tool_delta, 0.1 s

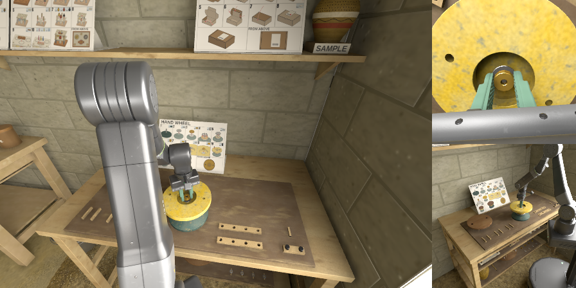R -125 599 521, 0 100 0, -91 0 -41, 26. Base. Camera 730, 0 54 84, 100 0 0

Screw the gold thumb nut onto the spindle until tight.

R499500499500500499515 B500500500
